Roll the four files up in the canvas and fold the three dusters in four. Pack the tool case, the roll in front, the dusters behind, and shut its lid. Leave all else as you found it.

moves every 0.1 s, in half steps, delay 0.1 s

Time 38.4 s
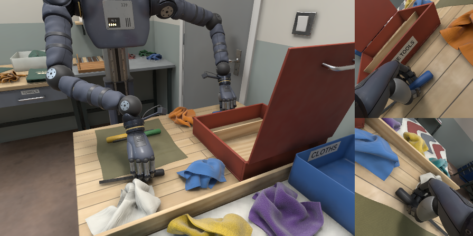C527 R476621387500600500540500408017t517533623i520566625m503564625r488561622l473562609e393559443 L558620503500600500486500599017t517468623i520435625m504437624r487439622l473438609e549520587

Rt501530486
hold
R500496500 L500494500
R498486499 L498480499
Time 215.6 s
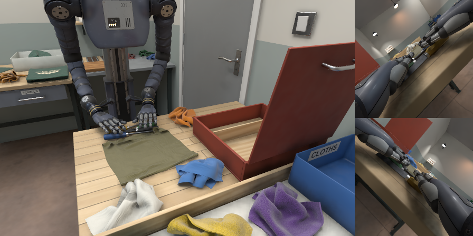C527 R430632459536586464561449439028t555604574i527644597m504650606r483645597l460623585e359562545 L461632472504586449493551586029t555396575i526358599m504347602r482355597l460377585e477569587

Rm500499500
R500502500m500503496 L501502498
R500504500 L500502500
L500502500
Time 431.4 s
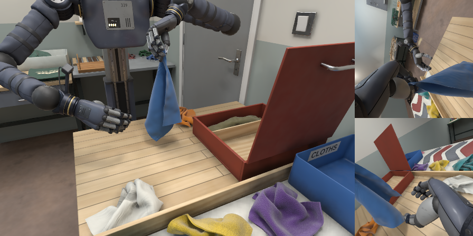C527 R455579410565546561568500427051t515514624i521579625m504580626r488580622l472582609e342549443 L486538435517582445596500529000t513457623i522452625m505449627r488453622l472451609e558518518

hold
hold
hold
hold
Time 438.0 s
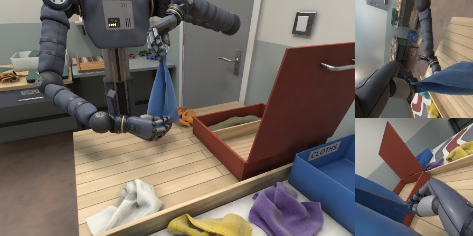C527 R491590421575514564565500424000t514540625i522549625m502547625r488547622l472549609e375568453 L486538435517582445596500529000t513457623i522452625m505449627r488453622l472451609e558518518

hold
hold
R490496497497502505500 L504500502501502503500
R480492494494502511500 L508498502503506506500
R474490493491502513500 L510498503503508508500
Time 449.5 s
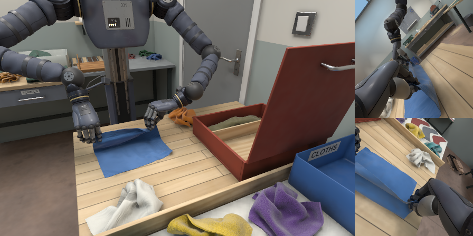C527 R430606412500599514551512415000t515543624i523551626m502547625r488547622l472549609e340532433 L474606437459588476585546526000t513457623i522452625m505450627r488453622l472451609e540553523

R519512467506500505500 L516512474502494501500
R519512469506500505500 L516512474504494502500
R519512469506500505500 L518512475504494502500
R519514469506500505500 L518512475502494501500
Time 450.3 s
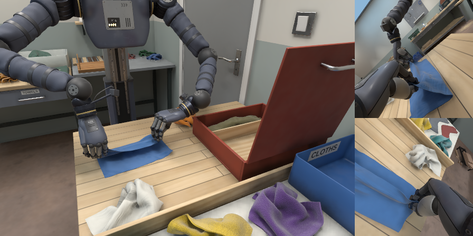C527 R438613398490596525550527417000t515543624i523551626m502547625r488547622l472549609e356534426 L481612426459588476581547536000t513457623i522451625m505450627r488453622l472451609e534556516

R515526476509500505500 L511524479502494501500
R514526478509500505500 L510522481503494499500
R511522483507500504500 L508518484503494499500
R508514489504500505500 L508514489502496501500
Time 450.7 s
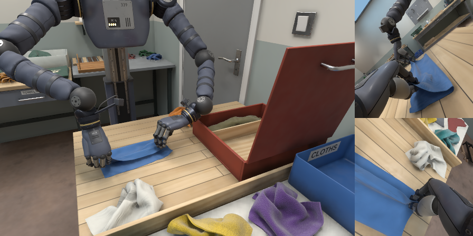C527 R441618394487594532549534419000t515543624i523551626m502547625r488547622l472549609e364536425 L484617422460589476579546540000t513457623i522451625m505450627r488453622l472451609e531557513

R504506493
hold
R500500500
hold
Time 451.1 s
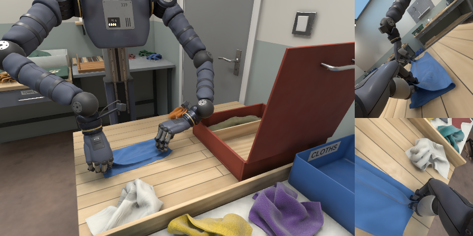C527 R442619393486594532548535420000t515543624i523551626m502547625r488547622l472549609e366536425 L484618421460588476578547541000t513457623i522451625m505450627r488453622l472451609e530557512

hold
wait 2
R504502493 L504504493500498500500
R509504487 L507506488502496501500
R511506483 L508506484502496501500
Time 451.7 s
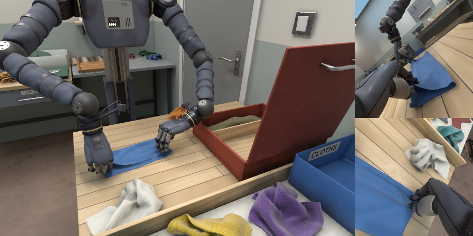C527 R442619392486594532548535420000t515543624i523551626m502547625r488547622l472549609e367537425 L485619420460588476578547542000t513457623i522451625m505450627r488453622l472451609e529557511

R510506485 L507506486502496501500
R507502490 L505504491
hold
hold
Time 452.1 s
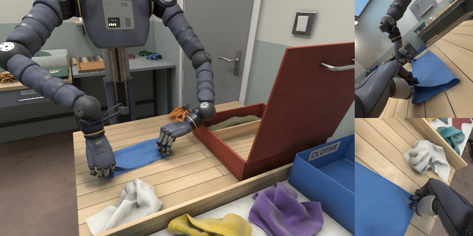C527 R444620390486594532548535420000t515543624i523551626m502547625r488547622l472549609e370537425 L486619418460588476577547544000t513457623i522451625m505450627r488453622l472451609e527557509

hold
hold
Rt505534481i496477489r500501500l500501500 L500500500t507467482i496520490m500513493
Rt503521489i497489495m502499498r500504500l498507501 L500498500t505480490i498509495m499504496r499492501l498493502
R500498500t501494499i499510501m501516501r498518501l498519502 L502496501t503507500i500488501m499488500r499481501l497481502
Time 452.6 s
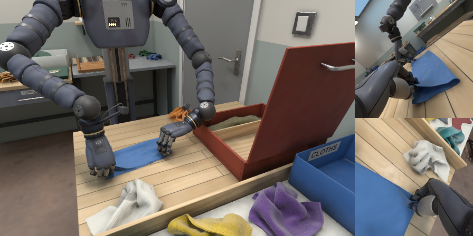C527 R444620390486594532548535420000t514543624i522551626m503547625r488547622l472550609e370537425 L486619418460588476577547544000t512457623i522451625m503450627r488452622l472450609e528557509

R500494500t500474501i500525500m500526501r499530501l500527501 L504496502t503527501i500475501m500474499r499472501l499474501
R500492500t500469501i500525498m500526500r500524500 L507496504t503530502i500472500m501474500r500479500l502475499
R501492498m501516499r501512499l501511499 L511496506t501525501i499479499m501483499r501490499
R501492498t500490500i499510499m501510500r501507499l502507498 L514498507t500509500m501493499r501493498
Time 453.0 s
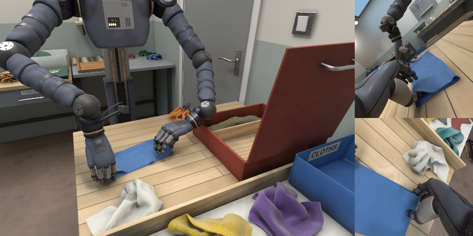C527 R444619390486594532548535420043t515517624i521576625m503573625r487575622l471576610e370537424 L487618419460588476577547544042t515481624i522424625m504423626r487426623l472421610e529557510

R501490498t500498500m501505500l501505499 L517500511t500506500i499497500e514494507
R501486498t500501500i500500501 L520498513
R499482497 L525496513t500505500
R496476498i500498500 L525494513
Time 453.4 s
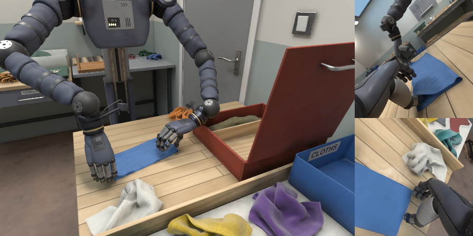C527 R444615389486594532548535420049t515515624i521579626m504578625r488579622l472581609e369535424 L492618421460588476577547544050t515486624i521421625m504422625r488421621l473419609e532556512

R496470498498500499500 L522488514
R489462499493500496500 L519480515t500499500
R479454500486498493500 L514470512t500498500
R465448502480498492500e432472505 L506460510
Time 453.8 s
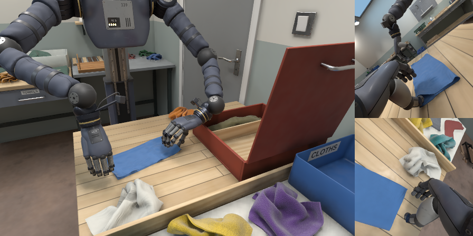C527 R442608388489596527550529418048t515515624i521578625m504578625r488579622l472581609e362532424 L496614424460588476577547544050t515486624i521421625m504422625r488421621l473419609e536554516

R451446503476496490500e419468512 L495454506501500498500t500498500
R444450504476496490500 L477452501506500492500
R444456502478496491500 L465456497510498485500
R465474502486498493500 L474472498507498488500
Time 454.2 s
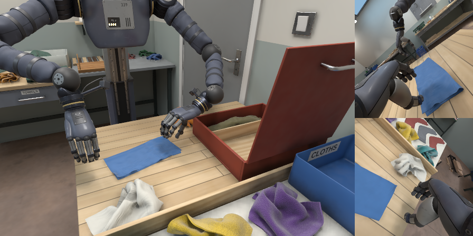C527 R430597388496600507553508416048t515515624i521578625m504578625r488579622l472581609e345526427 L491603424467592480580539547048t515485624i521421625m504422625r488421621l473419609e541549517

L491490500
hold
hold
hold
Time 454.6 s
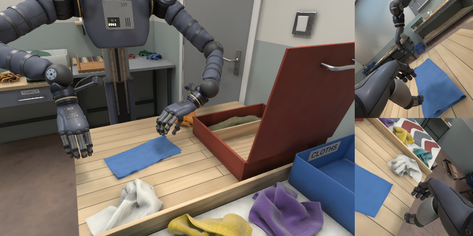C527 R430596388497600507554507416048t515515624i521578625m504578625r488579622l472581609e343526428 L491603425468592480580538547048t515485624i521421625m504422625r488421621l473419609e542548517

hold
R497500501 L497498501
R498500499
L500498500
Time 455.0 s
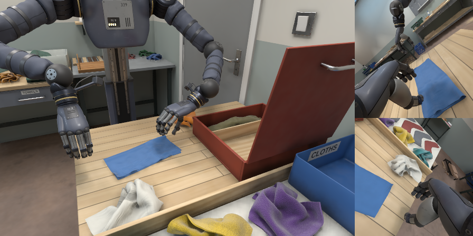C527 R429597388497600507554507416048t515515624i521578625m504578625r488579622l472581609e343526428 L491603425468592480580538547048t515485624i521421625m504422625r488421621l473419609e542548517

hold
hold
L500500500
L495502497503500499500t500501500i500499500m500499500r500499500l500499500
L488506493505498494500e501490485
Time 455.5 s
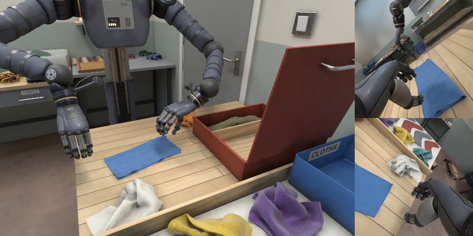C527 R429596388497600507554507416048t515515624i521578625m504578625r488579622l472581609e343526428 L491603425468593480580538547048t515485624i521421625m504422625r488421621l473419609e542548517

L476510490508498489500e501486473
L465514486508496484500e496484464
L456518481511494483500
L457518479512494481500
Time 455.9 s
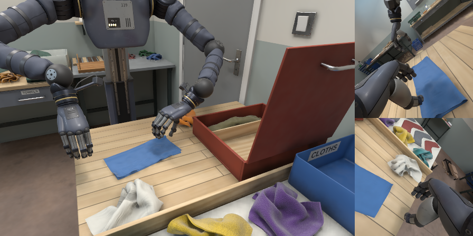C527 R429596388497600507554508416048t515515624i521578625m504578625r488579622l472581609e343526428 L485605422476596485582528551050t515485624i521421625m504421625r488420621l473419609e541545510

L457520482512494481500
L457520482512494481500
L457520482512494481500
L460522481512494481500
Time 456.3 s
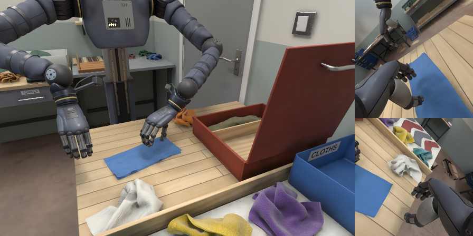C527 R429596388497600507553507416048t515515624i521578625m504578625r488579622l472581609e343526428 L476611418492600495582509557050t515485624i521420625m504421625r488420621l473419609e535542498

L465528484510496485500
L474534489505498491500
L483536493
L490530497e481510492
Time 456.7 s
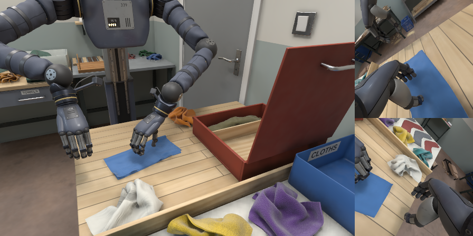C527 R429597388497600507554507416048t515515624i521578625m504578625r488579622l472581609e343526428 L470617415499600500581500559050t515485624i521420625m504421625r488420621l473419609e528543492

L494518499
L500508500
hold
hold
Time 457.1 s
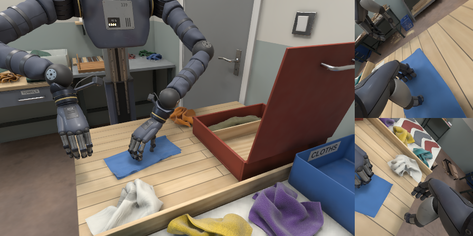C527 R429597388497600507554507416048t515515624i521578625m504578625r488579622l472581609e343526428 L469620415499600500581501559050t515485624i521420625m504421625r488420621l473419609e527544492

R500500500
hold
hold
L501500498
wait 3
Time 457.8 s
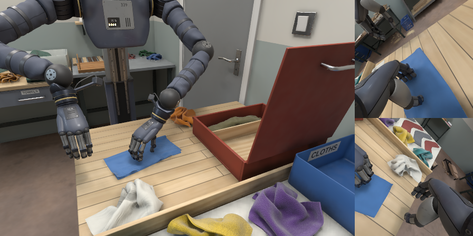C527 R429597388497600507554508416048t515515624i521578625m504578625r488579622l472581609e343526428 L470620415499600500581501559050t515485624i521420625m504421625r488420621l473419609e527544492

hold
L500504500
L500506500
hold
L499502502
L499504502
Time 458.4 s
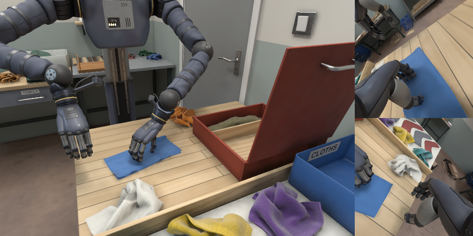C527 R429597388497600507554508416048t515515624i521578625m504578625r488579622l472581609e343526428 L470621415499600499581501559050t515486624i521421625m504421625r488420621l473419609e526544492

hold
L500506500
hold
L501506503
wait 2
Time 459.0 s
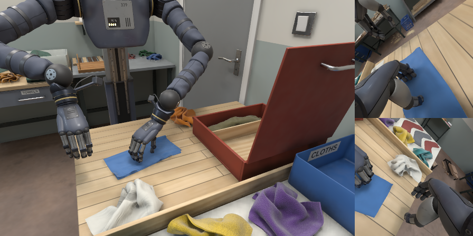C527 R429597388497600507554507416048t515515624i521578625m504578625r488579622l472581609e343526428 L470621415499600499581501559050t515486624i521421625m504421625r488420621l473419609e526544492

Lt500495500i500505500m500504500r500505500l500504500
L500506500
L498508499t500495500m500505500
L496508498t500495500i500505500m500504500r500504500l500504500
Li500505500m500504500r500504500
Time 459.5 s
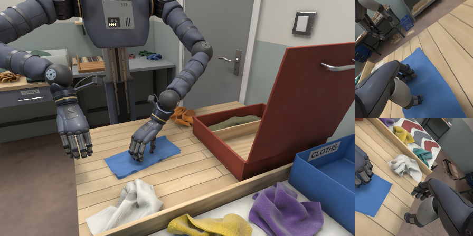C527 R429596388497600507554507416048t515515624i521578625m504578625r488579622l472581609e343526428 L469621414499600499581501559043t515484624i521425625m504426625r488425621l473423609e525544491

L498508499i500505500m500504500r500504500l500504500
Lt500495500i500505500m500504500r500504500l500504500
L500508500i500505500m500504500r500504500l500504500
L498508499t501495500i500505500m500504500r500504500l500504500
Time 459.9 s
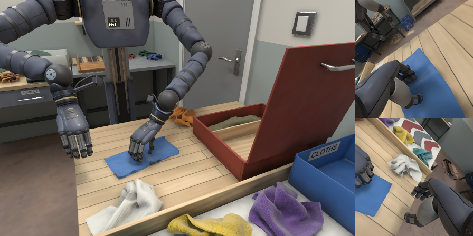C527 R429596388497600507554507416048t515515624i521578625m504578625r488579622l472581609e343526428 L468621414499600499581501559035t514481624i521430625m504430625r488431621l473428609e525545491

Lt501495500i500505500m500504500r500504500l500505500
L500510500t501495500i500506500m500504500r500504500l500505500
L498510499t501494500i500506500m500504500r500504500l500505500
Lt500494500i500506500m500504500r500504500l500505500
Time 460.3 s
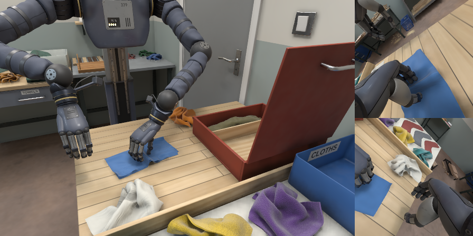C527 R429596388497600507554507416048t515515624i521578625m504578625r488579622l472581609e343526428 L468621413499600499581501559028t515478625i521435626m504435625r488435621l473433610e524545490

L499510502t500494500i500506500m500504501r500504500l500506500
L499510502t500494500i500506500m500504501r500504500l500506500
L499508502t501494500i500507500m500505500r500504500l500506500
Lt501493500i500507500m500506500r500504500l500506500
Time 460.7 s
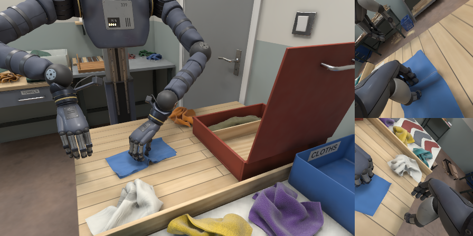C527 R429596388497600507554507416048t515515624i521578625m504578625r488579622l472581609e343526428 L467621413499600499581501559016t514472625i521442626m504440626r488440621l473441610e524545490

Lt501493499i500508499m500506499r500504500l500506500
Lt500493500i500509499m500506500r500504500l500506500
L504510502t500493500i500508498m500506500r500504500l500506500
Li500507498m500505500r500504500l500505499
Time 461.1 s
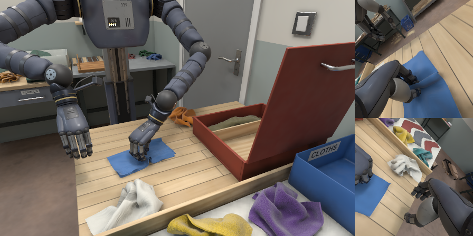C527 R429596388497600507554507416048t515515624i521578625m504578625r488579622l472581609e343526428 L467621413499600499581501559005t515467625i521448626m504446626r488445621l473447610e524545490

Lt500498499i500504499m500506500r500504500
L502510501t500490497m500503499r500507500
Lt502475491i498511495m500506496
Lt504462483i498517492m501509495
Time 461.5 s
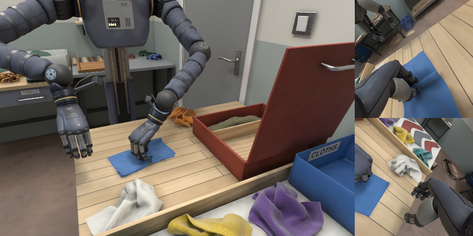C527 R429596388497600507554507416048t515515624i521578625m504578625r488579622l472581609e343526428 L467621413499600499581501559001t515466625i521451625m504450626r488452622l473451609e524545490

Lt505459479i498520490m501510494
hold
Lt505461480i499521490
hold
L502504501
L501496503
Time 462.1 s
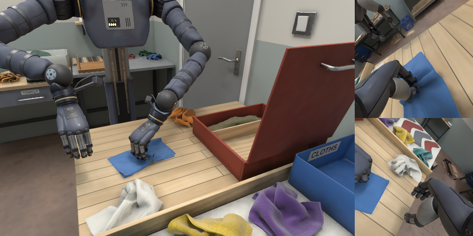C527 R429596388497600507554507416048t515515624i521578625m504578625r488579622l472581609e343526428 L467621413499600499581501559000t515464625i521450626m504449625r488453621l473451609e524545490

L501484503
L502470501
L502460501
L502458501
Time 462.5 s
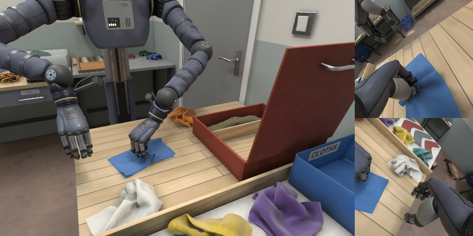C527 R429597388497600507554508416048t515515624i521578625m504578625r488579622l472581609e343526428 L467617413499600499581501559000t515464625i521449626m504449625r488453621l473451609e527542490

L500460500
L501460498
L504460500502498501500
L506460501500496500500
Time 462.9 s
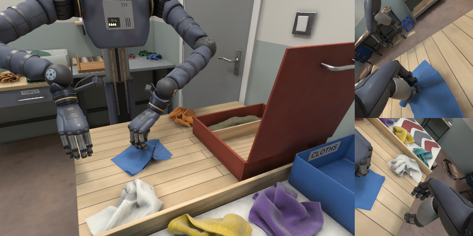C527 R429597388497600507554508416048t515515624i521578625m504578625r488579622l472581609e343526428 L468607413499600500581501559000t515464625i521449626m504449625r488453621l473451609e530538490

L506458501500494500500
L506460501501492498500e519474499
L506460501501492498500e517474498
L507462499500492500500e515478501
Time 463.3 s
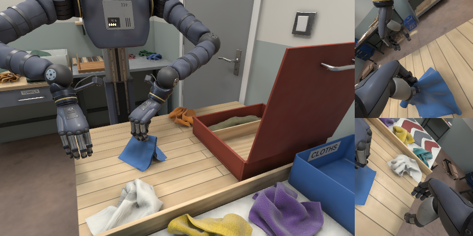C527 R429597388497600507554508416048t515515624i521578625m504578625r488579622l472581609e343526428 L469598413500600500577500563000t515464625i521449626m504449625r488453621l473451609e534533490

L507460499502492501500
L506460501502492501500
L507460499500494500500
L509462500501494498500
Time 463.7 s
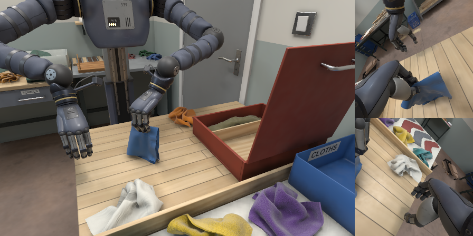C527 R429597388497600507554507416048t515515624i521578625m504578625r488579622l472581609e343526428 L470591413499600500574500567000t515464625i521449626m504449625r488453621l473451609e537529491

L506466501501494498500
L504472500500494500500
L503484499
L502492501
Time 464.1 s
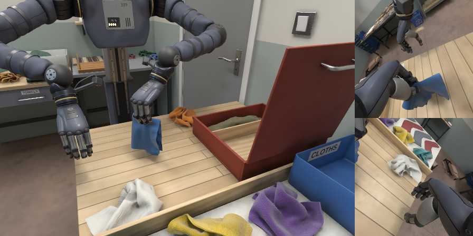C527 R429597388497600507554508416048t515515624i521578625m504578625r488579622l472581609e343526428 L472584413500600500571500571000t515464625i521449626m504449625r488453621l473451609e539527491

L500498500
hold
hold
hold
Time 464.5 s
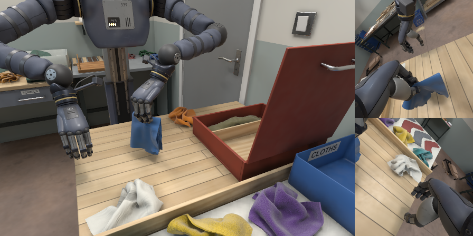C527 R429597388497600507554508416048t515515624i521578625m504578625r488579622l472581609e343526428 L472584413500600500571500570000t515464625i521449626m504449625r488453621l473451609e539527491

hold
hold
hold
hold
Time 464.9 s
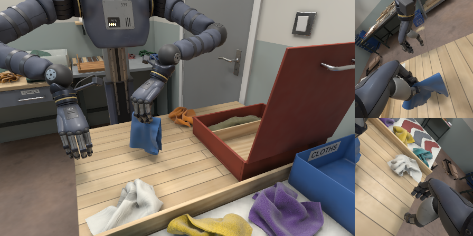C527 R429597388497600507554507416048t515515624i521578625m504578625r488579622l472581609e343526428 L472584413500600500571500570000t515464625i521449626m504449625r488453621l473451609e539527491

hold
hold
hold
hold
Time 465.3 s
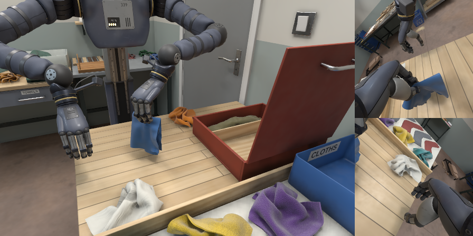C527 R429597388497600507554507416048t515515624i521578625m504578625r488579622l472581609e343526428 L472584413500600500571500570000t515464625i521449626m504449625r488453621l473451609e539527491

hold
hold
hold
hold
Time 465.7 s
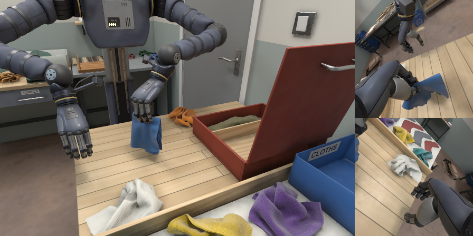C527 R429597388497600507554508416048t515515624i521578625m504578625r488579622l472581609e343526428 L472584413500600500571500570000t515464625i521449626m504449625r488453621l473451609e539527491

hold
hold
hold
hold
